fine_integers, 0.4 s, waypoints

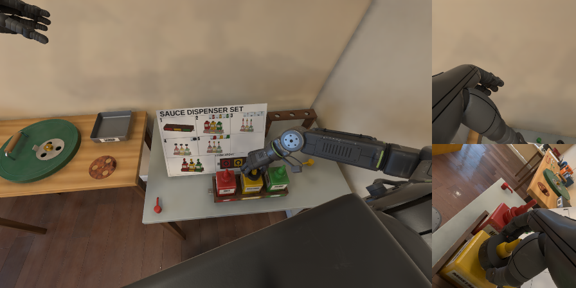R 347 -253 151, -1 -1 -100, 22 98 -1, 40, tips 12 12 104, 20 65 105, 5 65 105, -8 34 53, -18 33 48. L 561 143 611, 7 -81 -58, -99 -11 2, 81, tips 13 10 103, 18 -89 104, 3 -89 105, -11 -90 102, -24 -88 86. Base. Head -20 56. Camera 121 -24 768, 52 -19 -83, -34 -94 0
34652,-25321,15086,-3478,-31181,208,4020,1174,1216,10418,2002,6517,10505,539,6475,10472,-797,3369,5349,-1756,3331,4814,56089,14290,61090,17557,-15597,8785,8060,1264,1030,10332,1775,-8900,10427,332,-8949,10526,-1056,-9013,10209,-2365,-8786,8575,0,0,0,-3485,9763

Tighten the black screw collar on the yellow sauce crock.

34602,-25074,15099,-17727,-25920,-11,2520,1605,4292,9564,1810,4708,10105,433,4767,9971,-795,3367,5076,-1752,3332,4584,56103,14212,61092,17570,-15603,8782,8060,1262,1029,10332,1776,-8898,10427,332,-8947,10526,-1057,-9014,10208,-2365,-8785,8576,-3,-4,-2,-3479,9761
